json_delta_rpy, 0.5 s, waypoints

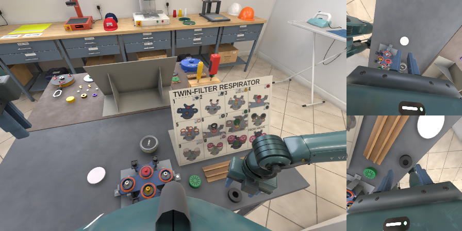R 287 -208 75, 0 1 -100, -41 -91 -1, 60. L 325 331 318, 0 0 -100, 91 42 0, 17. Base. Head 0 45. Camera 110 -1 570, 71 0 -70, 0 -100 0

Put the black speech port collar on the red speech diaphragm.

{"right": {"position": {"x": -1.1, "y": -4.8, "z": -58.1}, "rotation": {"roll": -0.3, "pitch": 0.2, "yaw": 2.2}}, "left": {"position": {"x": 0.4, "y": 0.5, "z": -0.4}}, "base": {"forward": -0.1, "left": 0.0, "turn_left": 0.0}}
